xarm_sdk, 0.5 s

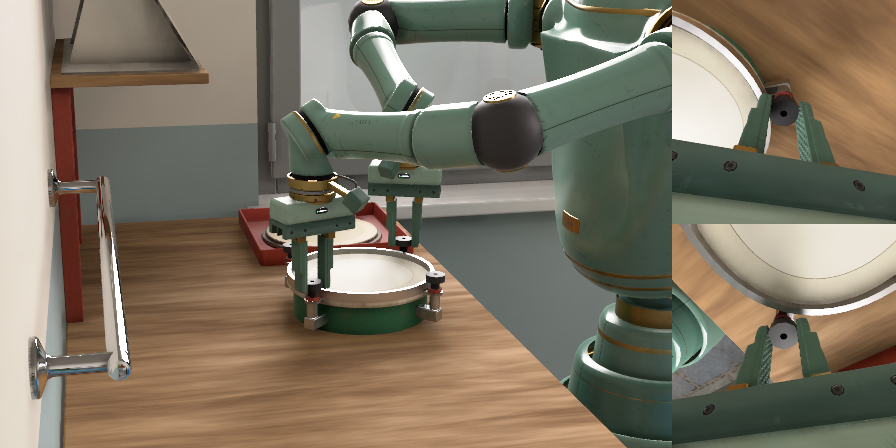R 398 -86 82, 0 0 -100, 94 -34 0, 25. L 579 91 83, 0 0 -100, 94 33 0, 26. Base. Camera 858 1525 583, -20 -94 -28, -98 21 0
right.set_servo_cartesian([398.0, -86.1, 81.8, -179.9, 0.2, 70.1])
right.set_gripper_position(193)
left.set_servo_cartesian([578.9, 91.2, 82.9, 179.9, 0.0, 109.4])
left.set_gripper_position(199)
base.move(0.0, 0.0, 0.0)

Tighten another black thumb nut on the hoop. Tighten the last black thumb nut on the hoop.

right.set_servo_cartesian([398.4, -85.7, 81.2, -180.2, 0.1, 5.0])
right.set_gripper_position(117)
left.set_servo_cartesian([577.7, 90.3, 82.2, 179.9, -0.1, 43.6])
left.set_gripper_position(122)
